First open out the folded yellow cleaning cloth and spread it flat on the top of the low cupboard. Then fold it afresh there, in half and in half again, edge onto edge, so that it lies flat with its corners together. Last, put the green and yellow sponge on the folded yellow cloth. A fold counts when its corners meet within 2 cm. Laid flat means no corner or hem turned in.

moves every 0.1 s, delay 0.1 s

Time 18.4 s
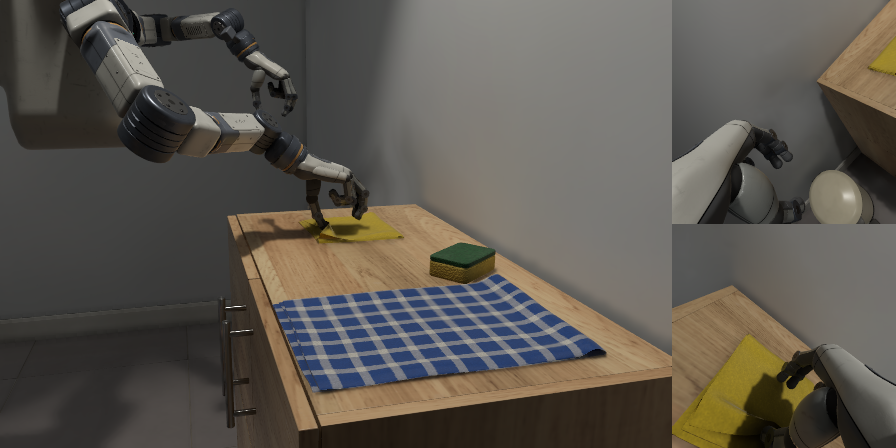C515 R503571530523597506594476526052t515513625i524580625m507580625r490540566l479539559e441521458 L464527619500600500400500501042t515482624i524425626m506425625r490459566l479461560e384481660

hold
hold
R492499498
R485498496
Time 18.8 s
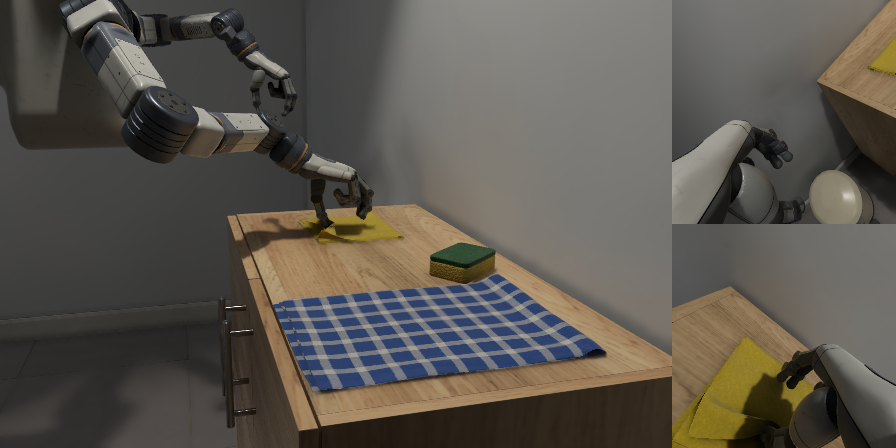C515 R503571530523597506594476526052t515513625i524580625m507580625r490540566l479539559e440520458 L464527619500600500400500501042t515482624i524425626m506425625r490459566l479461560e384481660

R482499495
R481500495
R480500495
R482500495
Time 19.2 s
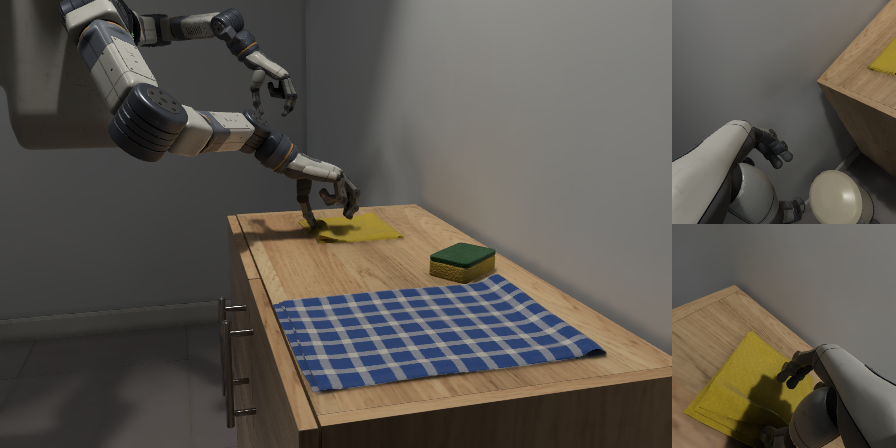C515 R496570528523597506594476526052t515513625i524580625m507580625r490540566l479539559e437519455 L464527619500600500400500501042t515482624i524425626m506425625r490459566l479461560e384481660

R489502497
R496503499
R503502501
R507501502
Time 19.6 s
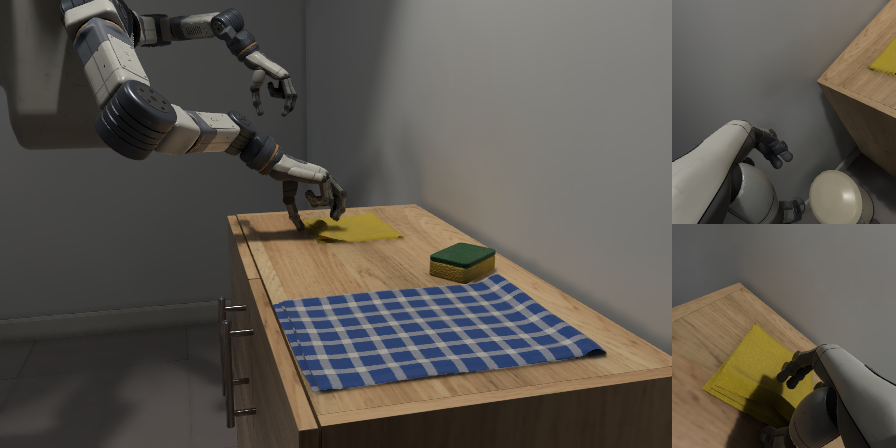C515 R491571527523597506594476526052t515513625i524580625m507580625r490540566l479539559e435519453 L464527619500600500400500501042t515482624i524425626m506425625r490459566l479461560e384481660

R509500502e506499503
R509500503
R510500503
R510500503
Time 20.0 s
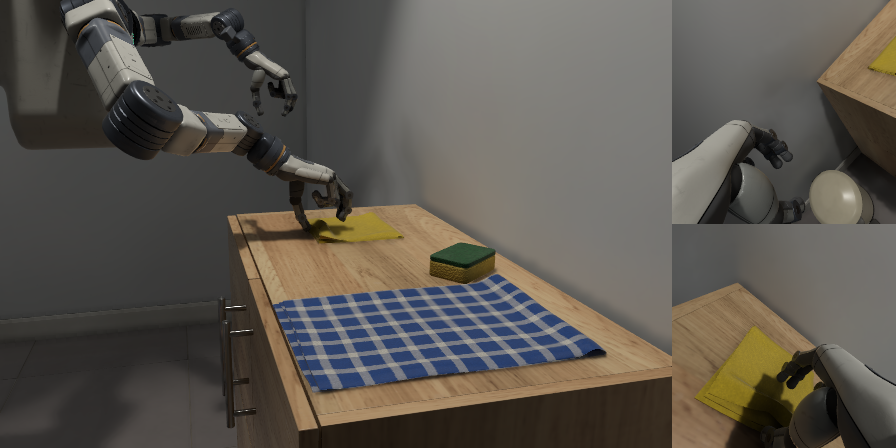C515 R494571528523597506594476526052t515513625i524580625m507580625r490540566l479539559e437519454 L464527619500600500400500501042t515482624i524425626m506425625r490459566l479461560e384481660

R510499502
R510500502
R510500503
R510499503
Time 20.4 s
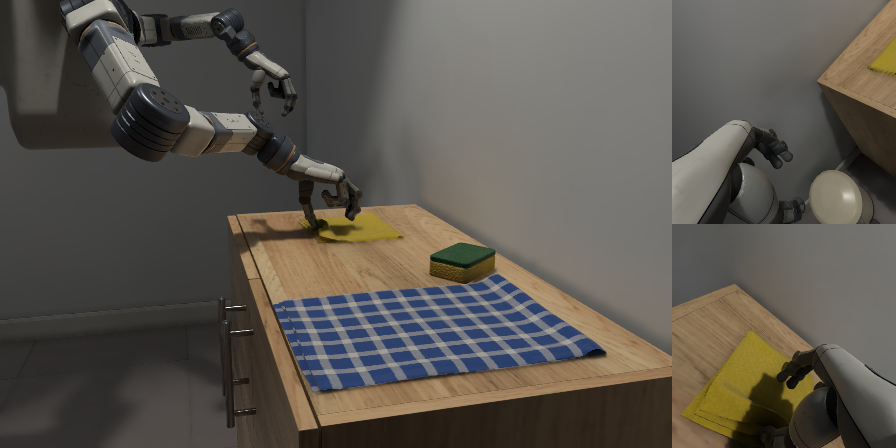C515 R499571529523597506594476526052t515513625i524580625m507580625r490540566l479539559e439520457 L464527619500600500400500501042t515482624i524425626m506425625r490459566l479461560e384481660

R510500503
R509500502
R505500501
hold
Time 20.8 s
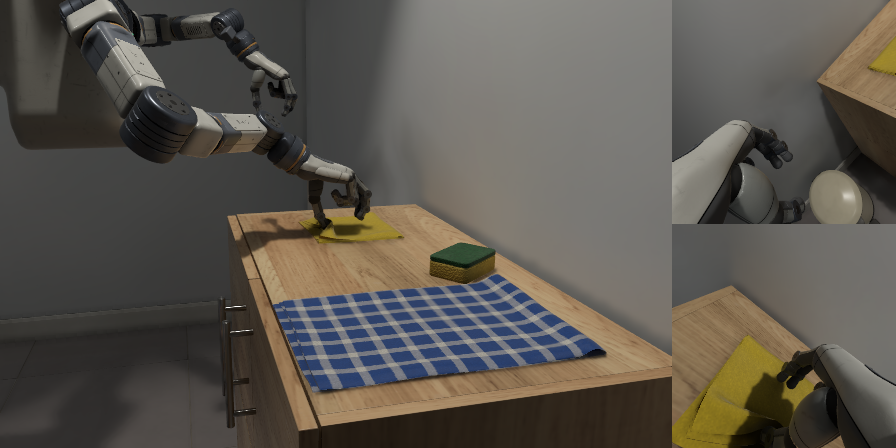C515 R503571530523597506594476526052t515513625i524580625m507580625r490540566l479539559e441521458 L464527619500600500400500501042t515482624i524425626m506425625r490459566l479461560e384481660

hold
R499501500500500501500t500505499i500495500m500495500
R499502500500500503500
R499502499499500504500t500505499
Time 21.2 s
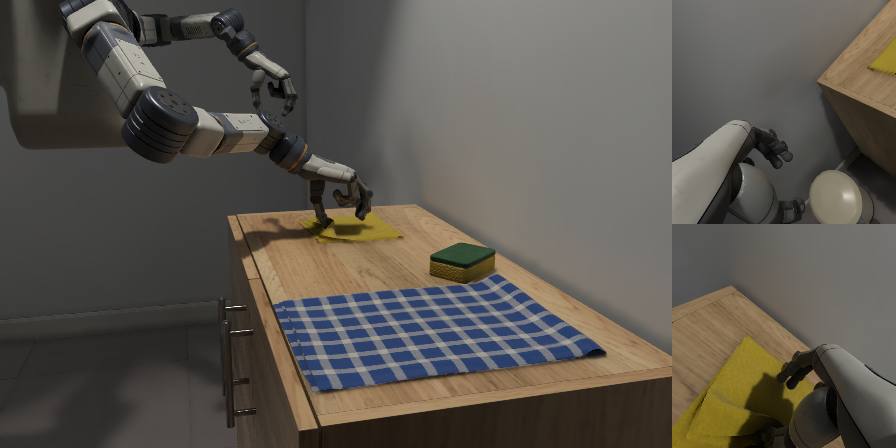C515 R503571530521598506594478526045t515516624i524577625m507577625r490540566l479539559e441520458 L464527619500600500400500501042t515482624i524425626m506425625r490459566l479461560e384481660

R499501499499500504500t500504500i500496500m500496500
R499501500499500504500i500496500m500496500
R498501500499501504500t500503500i500496500m500496500
R498501500499500504500t500504500i500496500m500496500
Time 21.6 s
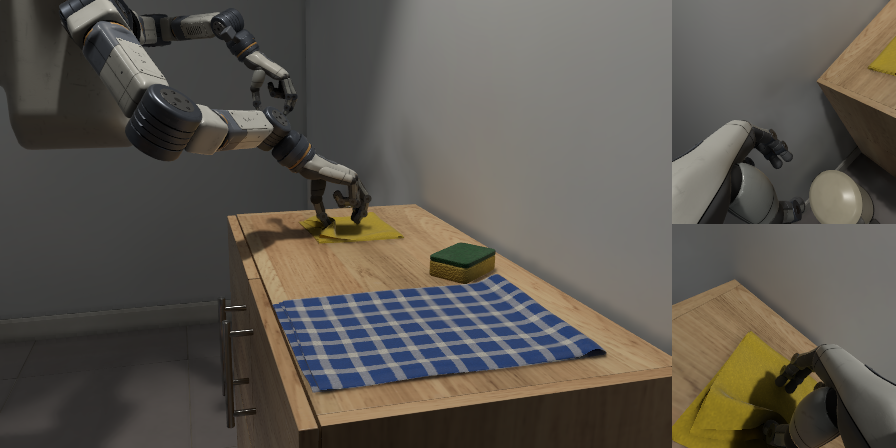C515 R502572530515599504595484526037t515520624i524572625m506572625r490540566l479539559e442520459 L464527619500600500400500501042t515482624i524425626m506425625r490459566l479461560e384481660

R498501500499500504500i500496500m500496500
R499501499499500504500t500504500i500496500m500496500
R499501499499500504500t500504500i500496500m500496500
R498500499499500504500i500496500m500496500
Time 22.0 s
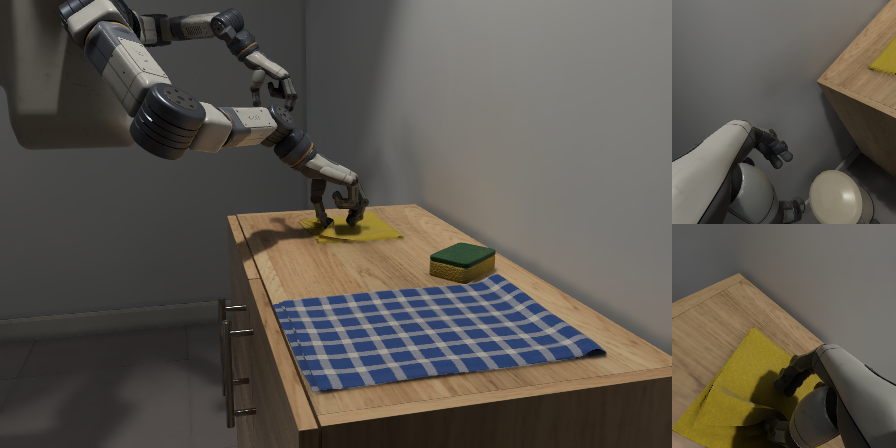C515 R501572530509600503596491526028t515524624i524567625m506567625r490540566l479539559e443519460 L464527619500600500400500501042t515482624i524425626m506425625r490459566l479461560e384481660

R498500500499500504500t500504500i500496500m500496500
R499500500499500504500t500504500i500496500m500496500
R499501500499500504500i500496500m500496500
R498501500499500504500t499504500i500496500m500496500
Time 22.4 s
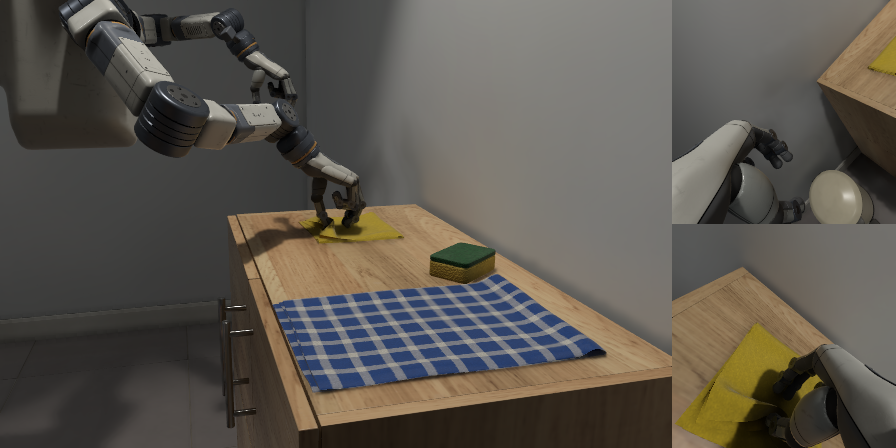C515 R500573529504600501596496526020t516528624i524563625m506563625r490540566l479539559e444519460 L464527619500600500400500501042t515482624i524425626m506425625r490459566l479461560e384481660

R498500500499500504500t499504500i500496500m500496500
R498500499499500504500t500504500i500496500m500496500
R498500499499500503500t500504500i500496500m500496500
R499500500499500502500t500504500i500496500m500496500
